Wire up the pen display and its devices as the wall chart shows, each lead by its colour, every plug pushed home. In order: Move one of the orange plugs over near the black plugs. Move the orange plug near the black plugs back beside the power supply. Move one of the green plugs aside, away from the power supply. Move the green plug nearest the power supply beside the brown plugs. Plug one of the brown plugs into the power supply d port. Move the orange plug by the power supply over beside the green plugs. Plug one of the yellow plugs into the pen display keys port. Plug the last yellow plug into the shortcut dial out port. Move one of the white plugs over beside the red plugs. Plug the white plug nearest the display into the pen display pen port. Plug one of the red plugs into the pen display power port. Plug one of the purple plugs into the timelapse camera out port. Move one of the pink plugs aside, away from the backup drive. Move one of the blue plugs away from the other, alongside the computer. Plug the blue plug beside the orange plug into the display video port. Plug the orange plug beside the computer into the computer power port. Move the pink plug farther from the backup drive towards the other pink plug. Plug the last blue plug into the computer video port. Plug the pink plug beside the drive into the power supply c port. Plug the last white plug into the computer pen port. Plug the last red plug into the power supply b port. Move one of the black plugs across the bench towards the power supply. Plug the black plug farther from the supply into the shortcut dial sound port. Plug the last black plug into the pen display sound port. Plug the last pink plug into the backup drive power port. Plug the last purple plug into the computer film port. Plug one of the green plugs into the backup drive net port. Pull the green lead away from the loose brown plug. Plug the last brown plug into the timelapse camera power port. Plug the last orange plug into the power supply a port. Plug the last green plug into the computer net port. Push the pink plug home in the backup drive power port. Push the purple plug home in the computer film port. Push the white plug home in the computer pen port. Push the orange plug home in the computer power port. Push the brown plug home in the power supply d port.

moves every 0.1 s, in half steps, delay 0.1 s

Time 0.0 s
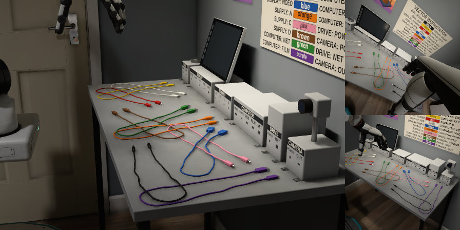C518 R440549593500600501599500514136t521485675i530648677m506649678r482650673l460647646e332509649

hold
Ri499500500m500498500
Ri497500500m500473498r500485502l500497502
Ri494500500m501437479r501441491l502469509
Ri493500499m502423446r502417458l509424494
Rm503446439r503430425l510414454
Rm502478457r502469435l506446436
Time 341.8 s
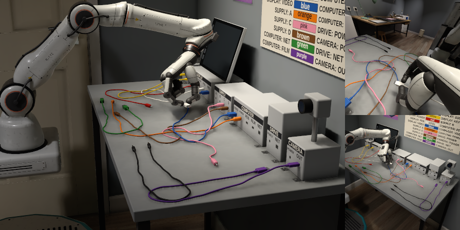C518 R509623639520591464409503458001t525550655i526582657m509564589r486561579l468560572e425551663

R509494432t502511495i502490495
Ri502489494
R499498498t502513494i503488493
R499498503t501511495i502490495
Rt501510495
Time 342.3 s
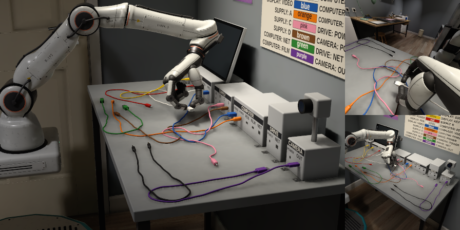C518 R511622630519591462409503459001t525550655i526582657m509564589r486561579l468560572e426551660

hold
hold
hold
R504498473
R510498447
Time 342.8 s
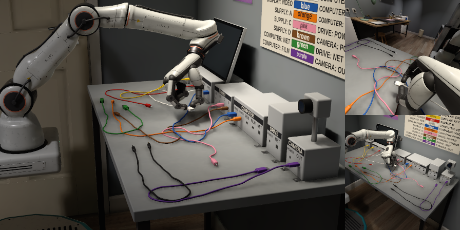C518 R511622628520590462409503459001t525550655i526582657m509564589r486561579l468560572e426551659

R512500434502498499500t502511495i502489494
R511500437
R512498439500496500500t502513494i502487493
R512498439i502488494
R511498437t501510495i502490495
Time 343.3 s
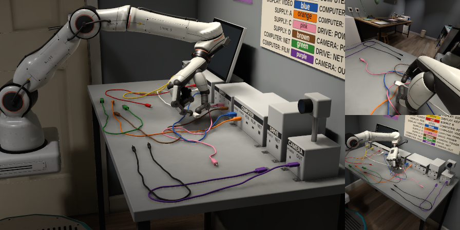C518 R515622611520591464410503457001t525550655i526582657m509564589r486561579l468560572e428554653

R510498442499498498500t501511495i502489495
R506496465t501510495i502490495
Rt501512495i502488494
Rt502514493i503486492
Rt501510495i502490494
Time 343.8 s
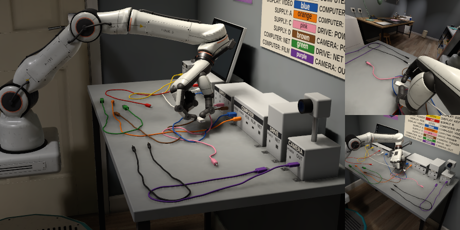C518 R517622603521591464410503456001t525550655i526582657m509564589r486561579l468560572e430555650

Ri502490495
hold
hold
R505500479500494500500
R511500458500488500500
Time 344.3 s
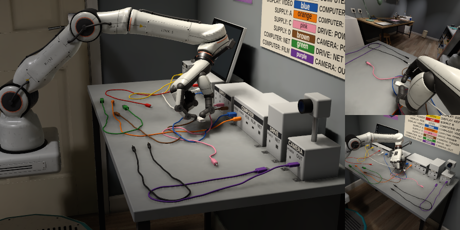C518 R518622602521591464411503455001t525550655i526582657m509564589r486561579l468560572e429555649

R514500447500486500500t502511495i502489494
R515498451500486500500t502513494i503487493
R513498452499486498500t502515493i503485492
R514498449499486498500t502517491i503483490
R514498449499486498500t503519490i503482489
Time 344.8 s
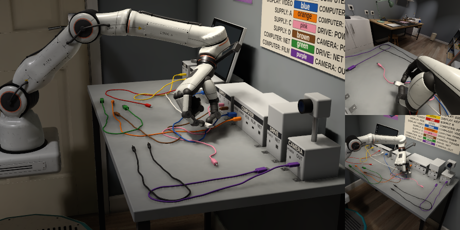C518 R523623588526591467417503444001t525550655i526581657m509564589r486561579l468560572e429555644

R514498454499486498500t503522489i504480488
R508498473
hold
R498496501t505522488
Rt504518489i504484490
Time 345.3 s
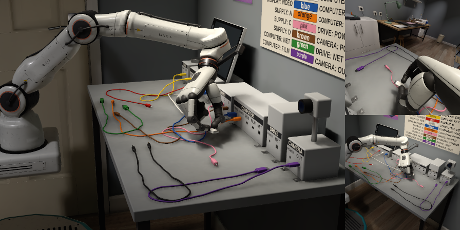C518 R525623582528591468421503439001t524550656i526581657m509564589r486561579l468560572e429555642

Rt503514492i503488493m500501498r500501499l500500499
Rt503511494i502491495
Rm500500499l501500500
R497498504500492500500m500499501
R499498510500476500500
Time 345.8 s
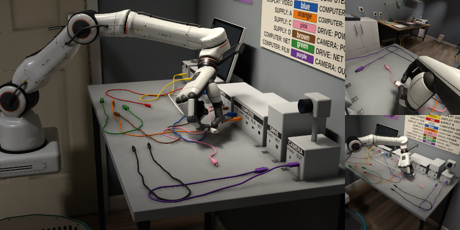C518 R525623582529591469423503437002t525550656i526581657m509565587r486562578l468560571e428554643

R499496514501464497500t501512494i501490495r500499501
R500496516501462497500t502514493i502488494m500500501
R500496516501462497500t502516491i503486492
R500498516501462497500t502518490i503484491
R500496516503464496500t503520489i503482489
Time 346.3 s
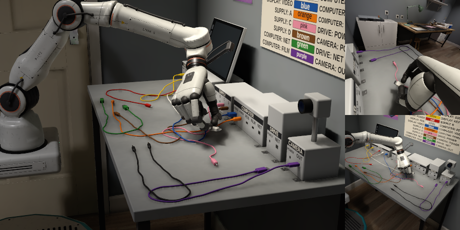C518 R526623587539590481449504414001t525550655i526581657m509564589r486561579l469560572e415543645

R500496516504464498500t503522488i503480488
R500496516502462499500
R499498514501460497500
R500498513503462496500
R501496515504462498500
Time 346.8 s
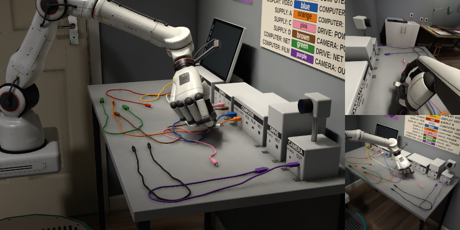C518 R527623592545589498482506402000t525551655i530580657m509564589r486561579l469560572e403536645

R501496515502462499500
R501496515501462497500
R500498513504462498500
R500498513504462498500
R501496511503472496500
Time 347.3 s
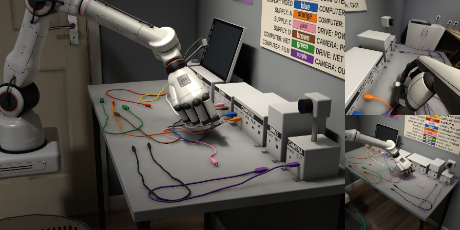C518 R528623597543589515518508402000t526551655i530580657m509564589r486561579l469560572e396533644

R498496505501486497500
hold
Rt503520489i499482489
Rt503516491i499486491m500500499r499501499
R507506480498502501500t502511494i495490494m500501498r499501498l500501499
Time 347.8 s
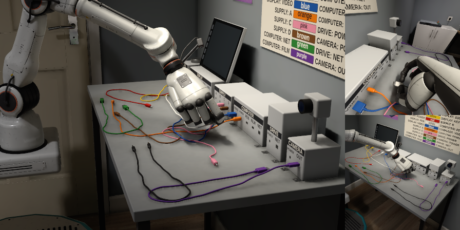C518 R528623598543588518524508403000t526558651i533572652m509564589r486561579l469560572e395532644

R526518447493506504500t500505499i495497500m500500499r500501499l500500499
R540528435491508505500t500508497i499493498l501500500
R544528451493506504500t499500503i499500504m500497518r500495516l502495514
R539524475494504501500t500502502r500495516
R530520493t501501500i500499500r500497512
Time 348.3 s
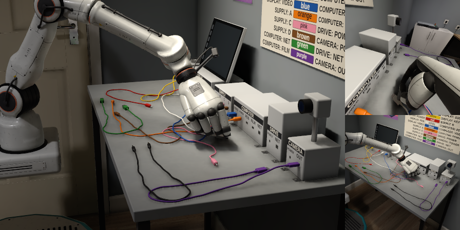C518 R538630585540591511519504402000t524557655i526575657m509561601r486557591l470555582e408539639

R515508503t502511494i502489493m500501500r500501500l500501500
Rt502512494m500500495r500500496l501501496
Rt501507497i501494497r500500496l502501496
Rt501501499i500499500m500500495r500500496l501501496
R498498501t501500499i500501500
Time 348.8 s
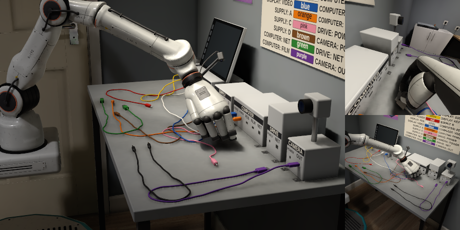C518 R540631585541591510519503402000t524558654i527574656m509562599r486557589l471557580e410540639

Rt501496500i500504500m500500501r499500500l501500500
Rt500492500i499510500r500500503l500500502
Rt500490501i498512501m499502505r500500506l500500504
Rm499502505r500500503l500500502
Rt500497500m500500503r500500503l500500502
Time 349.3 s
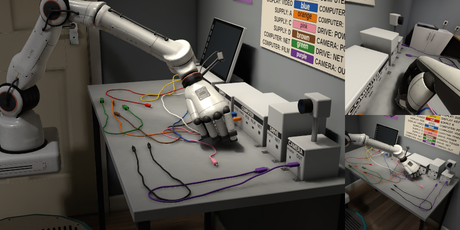C518 R540631585541591510519503402006t524547655i525586657m509563602r486557592l470557582e410540639

Ri500501500m500500502l500499502
Rm500499502
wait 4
Rt501501501
hold
R496496502t500501500
hold
hold
hold
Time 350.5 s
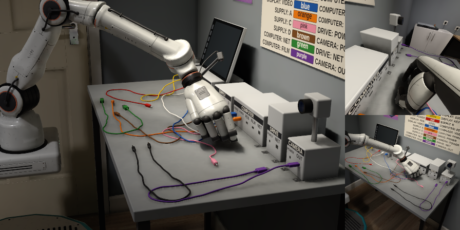C518 R540631586541591510519503402006t524548654i525587657m509562605r486557594l470556584e410540639

Rt500496500i499504500
hold
hold
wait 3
R485472497497498499500
R470448496495496498500
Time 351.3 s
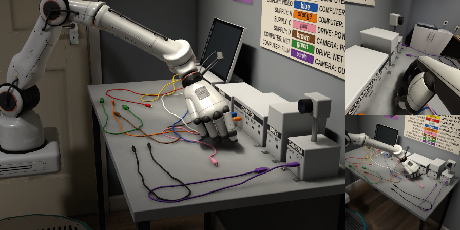C518 R540630586541591510519503402011t524544655i524591657m509562605r486557594l470556584e408539639

R465448494496494497500
R468474495500494500500
R479490495
hold
hold
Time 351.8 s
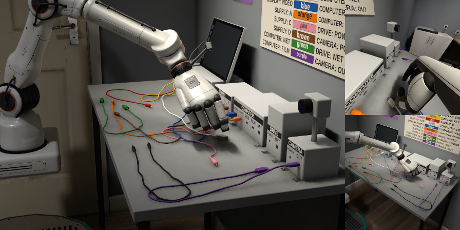C518 R533622584541590510523500403011t524544655i524591657m509562605r486557594l470556584e401535640

hold
hold
R484500529500520500500
R471498556498540501500
R471496561497544499500
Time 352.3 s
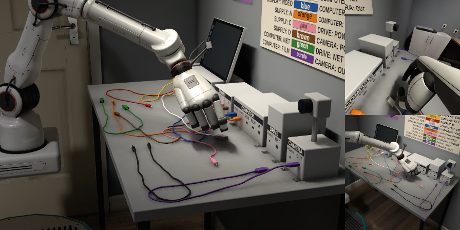C518 R531622588542591506513501401012t524544655i524592657m509562605r486557594l470556584e400535644

R475496550498538501500
R480500538499530503500
R486500528500522500500
R491500516500512500500
hold
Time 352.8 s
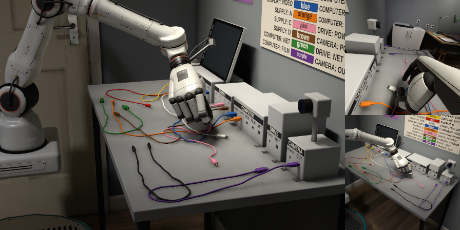C518 R525622598543590493484500401012t524544655i524592657m509562605r486557594l470556584e402535648

hold
hold
R520518494504502503500
R540540490506506503500
R538548491505506504500
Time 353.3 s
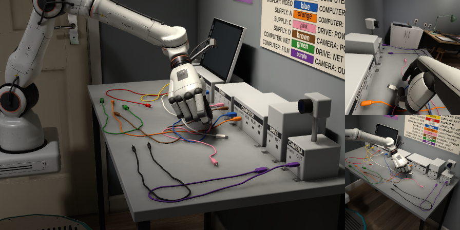C518 R528625597541591494482501402012t524544655i524592657m509562605r486557594l470556584e408538647

R522536495504502503500
R508526498
R502522499
R498516501499500498500
R498512501i500499500
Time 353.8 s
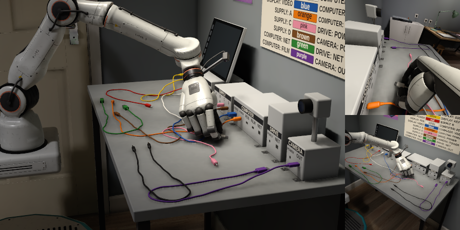C518 R533634596539592495480503402012t524544655i524592657m509562605r486557594l470556584e414542646

R498506501
Ri500499500
Ri500499500
Ri500498500
Rt500502500i500497500
Rt500504500i500496500
Ri500496501
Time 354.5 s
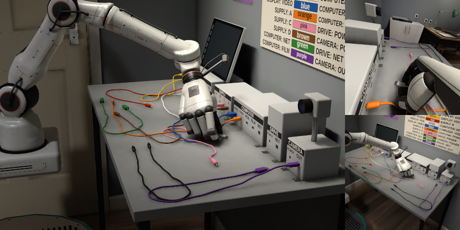C518 R533635596539592495480503402009t525545654i525589656m509562605r486557594l470556584e414542646

Rt500503500i501496501
Rt500502500i501496500
Rt500503500i501495500
Ri500496500
Rt500502499i500497499
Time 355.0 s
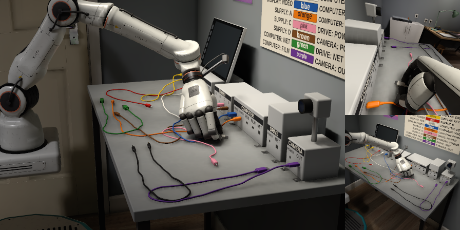C518 R533635596539592495480503402003t525549654i526583656m509562605r486557594l470556584e414542646

Rt501511495i502489494m500500496r500500497l501500498
Rt502519491i503482490r500500496l501501496
Rt502520490i503481489m500500495r500500496
Ri504481490m500500495r500500496l501501496
Rt502518492i500482490r500500496l501501497
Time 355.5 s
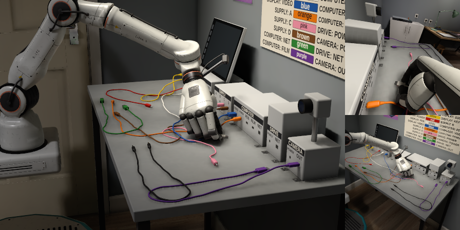C518 R533635597539592495480503402000t525551653i534581656m509562600r486557589l470557580e414542646

Rt502519491m500500496r500501496l500501497
Rt503520491i504481489m500500496r500501496l500500497
R498498501m500500496r500501496l500501497
R498476501502492499500m500500496r499501496l500501497
R499452503502484499500t504519490i500480488m500501496r499501497l500501497
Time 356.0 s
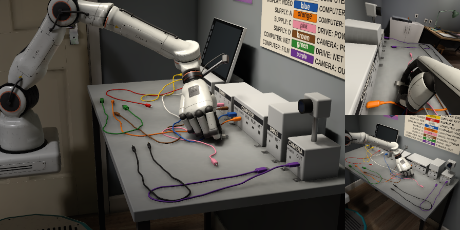C518 R533635597539592495481503402000t523551654i531581657m509562593r486558583l470558575e413541646

R499452503504476500500t504518491i498482490r499501497
R500472504506470499500t504517491i499483490m500502498r500502498l500501498
R502482504508466498500
R502482504506468499500t505519490i503481488m500501499r500502499
R501488502504480498500i504481489
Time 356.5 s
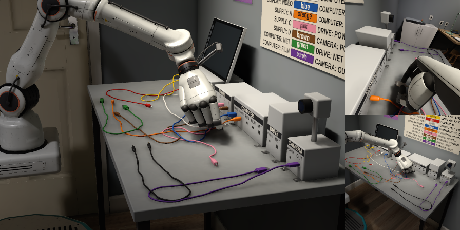C518 R534626599539592510507508401000t523551654i526581656m509564589r486560580l469560572e405537644

R498494501502492499500
Rt504518492i504482490
Rt504513494i503486493m500500499r499501499
Rt503509496i500490495m500500498r499502498l500500499
Rt502508496i497491495m500500499r500501499
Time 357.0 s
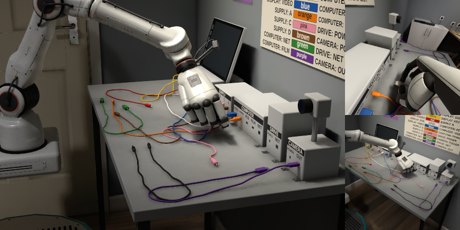C518 R534625599538591513513509401001t524551654i529581657m509564588r485561579l469560572e404536644

hold
Rm500500501l501500501
R500498500
R521500505502498499500
R545504512503496501500
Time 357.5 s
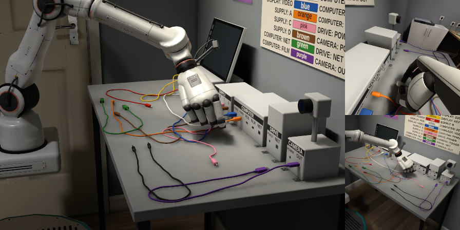C518 R534625599538591513513509401002t524550654i526581657m509564588r486562579l468560571e405537644

R548506513504494503500t502510496r500499500
R540504510t502512495i502489494m500500501
R527498508502496499500t502514494i502487493
R519498506t503516492i503485491
R510498501
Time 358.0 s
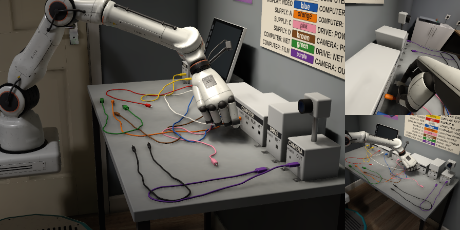C518 R545627602536592517517511402001t524551654i526581656m509564589r486561579l469560572e414542643

Rt502512495i502489494m500500499r499501499
R498498501t502508497i501492496
hold
hold
R504498503
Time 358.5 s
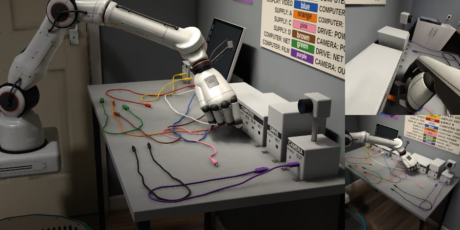C518 R546627602537591517517511402002t525550654i526582656m509564588r485562579l468560572e414542643

R509498504
R512498505
R511496503m500500501r500500501
R507496501
Rt501510496i502491495
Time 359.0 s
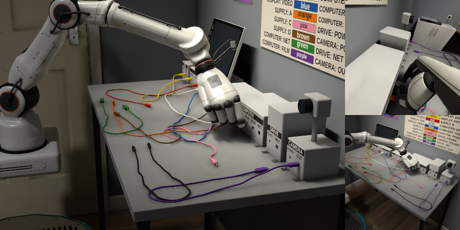C518 R549627603537591517517511402002t524550654i526582656m509564589r485562579l468560572e416544643

R501498502t502512495i502488494
Rt503514494i503486493
Rt503517492i503483490
R501498502t504519491i504481489
R504498503t504520490i504480488
